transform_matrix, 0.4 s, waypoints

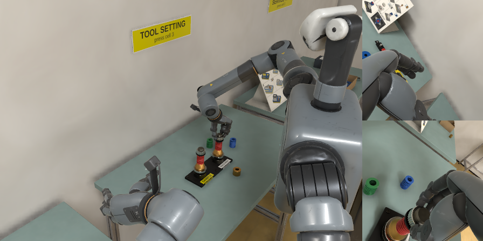R 384 -490 1003, 0 0 -100, -49 -87 0, 29, tips 16 24 123, 26 70 125, 6 69 124, -13 42 57. L 444 259 1309, 32 -90 -30, -80 -43 43, 96, tips 17 13 122, 29 -106 123, 6 -107 125, -18 -107 121. Base. Camera 166 764 1807, 26 -83 -50, -95 -31 1
right matrix: 0.871 -0.491 0.003 0.384 -0.491 -0.871 -0.004 -0.490 0.005 0.002 -1.000 1.003; gripper: 0.029; thumb: 0.016 0.024 0.123; index: 0.026 0.070 0.125; middle: 0.006 0.069 0.124; ring: -0.013 0.042 0.057
left matrix: 0.511 -0.798 0.319 0.444 -0.106 -0.427 -0.898 0.259 0.853 0.425 -0.303 1.309; gripper: 0.096; thumb: 0.017 0.013 0.122; index: 0.029 -0.106 0.123; middle: 0.006 -0.107 0.125; ring: -0.018 -0.107 0.121
base: 0.000 0.000 0.000

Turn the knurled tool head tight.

right matrix: 0.185 -0.983 -0.002 0.381 -0.983 -0.185 0.001 -0.489 -0.001 0.001 -1.000 1.003; gripper: 0.014; thumb: 0.021 0.050 0.115; index: 0.025 0.057 0.122; middle: 0.006 0.057 0.120
left matrix: 0.510 -0.799 0.319 0.443 -0.105 -0.426 -0.898 0.259 0.853 0.425 -0.302 1.309
